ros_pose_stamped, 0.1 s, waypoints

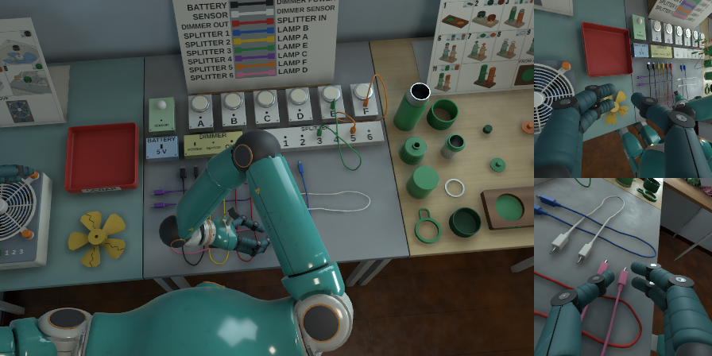R 322 -140 42, 5 -84 -55, -89 -29 36, 21, tips 0 -20 146, 12 18 147, -12 19 147. L 433 363 278, 33 -47 -82, -15 -88 44, 20, tips 0 19 145, 12 -18 147, -12 -19 147. Base. Camera -19 -120 1270, 37 -3 -93, -8 -100 0
right_pose: {position: {x: 0.3216, y: -0.1395, z: 0.0417}, orientation: {x: 0.757, y: -0.447, z: 0.265, w: 0.396}}
right_gripper: {position: 0.0210}
right_thumb: {thumb_x: 0.0000, thumb_y: -0.0197, thumb_z: 0.1456}
right_index: {index_x: 0.0115, index_y: 0.0182, index_z: 0.1466}
right_middle: {middle_x: -0.0115, middle_y: 0.0187, middle_z: 0.1466}
left_pose: {position: {x: 0.4334, y: 0.3634, z: 0.2777}, orientation: {x: 0.953, y: -0.035, z: 0.181, w: 0.240}}
left_gripper: {position: 0.0204}
left_thumb: {thumb_x: 0.0000, thumb_y: 0.0192, thumb_z: 0.1455}
left_index: {index_x: 0.0115, index_y: -0.0180, index_z: 0.1465}
left_middle: {middle_x: -0.0115, middle_y: -0.0187, middle_z: 0.1468}
base: {forward: 0.0000, left: 0.0000, turn_left: 0.000}

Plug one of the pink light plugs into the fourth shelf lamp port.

right_pose: {position: {x: 0.3173, y: -0.1412, z: 0.0337}, orientation: {x: 0.759, y: -0.446, z: 0.264, w: 0.395}}
right_gripper: {position: 0.0204}
right_thumb: {thumb_x: 0.0000, thumb_y: -0.0187, thumb_z: 0.1456}
right_index: {index_x: 0.0115, index_y: 0.0185, index_z: 0.1462}
right_middle: {middle_x: -0.0115, middle_y: 0.0194, middle_z: 0.1466}
left_pose: {position: {x: 0.4335, y: 0.3626, z: 0.2772}, orientation: {x: 0.953, y: -0.035, z: 0.180, w: 0.240}}
left_gripper: {position: 0.0201}
left_thumb: {thumb_x: 0.0000, thumb_y: 0.0194, thumb_z: 0.1455}
left_index: {index_x: 0.0115, index_y: -0.0177, index_z: 0.1465}
left_middle: {middle_x: -0.0115, middle_y: -0.0191, middle_z: 0.1468}
base: {forward: 0.0000, left: 0.0006, turn_left: 0.000}
